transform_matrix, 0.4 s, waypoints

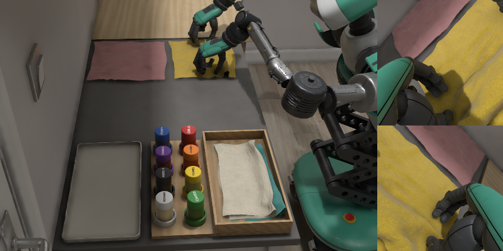R 616 -234 16, 3 1 -100, 98 19 3, 28, tips 15 25 124, 24 68 125, 6 68 125, -10 40 66, -21 39 60. L 612 -45 15, 3 -1 -100, -97 25 -3, 26, tips 15 -27 124, 24 -68 125, 6 -68 126, -10 -40 66, -21 -39 60. Base. Camera 775 1293 863, -6 -78 -63, -100 6 1
right matrix: -0.185 0.982 0.028 0.616 0.983 0.185 0.007 -0.234 0.002 0.029 -1.000 0.016; gripper: 0.028; thumb: 0.015 0.025 0.124; index: 0.024 0.068 0.125; middle: 0.006 0.068 0.125; ring: -0.010 0.040 0.066; little: -0.021 0.039 0.060
left matrix: -0.248 -0.968 0.026 0.612 -0.969 0.248 -0.006 -0.045 -0.001 -0.027 -1.000 0.015; gripper: 0.026; thumb: 0.015 -0.027 0.124; index: 0.024 -0.068 0.125; middle: 0.006 -0.068 0.126; ring: -0.010 -0.040 0.066; little: -0.021 -0.039 0.060
base: 0.000 0.000 0.000

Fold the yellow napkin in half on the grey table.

right matrix: -0.185 0.982 0.035 0.618 0.983 0.185 0.007 -0.235 0.000 0.036 -0.999 0.009; gripper: 0.006; thumb: 0.017 0.044 0.119; index: 0.023 0.059 0.123; middle: 0.006 0.059 0.122; ring: -0.010 0.040 0.063; little: -0.021 0.039 0.058
left matrix: -0.248 -0.968 0.026 0.614 -0.969 0.248 -0.004 -0.045 -0.002 -0.027 -1.000 0.011; gripper: 0.002; thumb: 0.017 -0.047 0.118; index: 0.023 -0.057 0.122; middle: 0.006 -0.058 0.121; ring: -0.010 -0.040 0.063; little: -0.021 -0.039 0.058
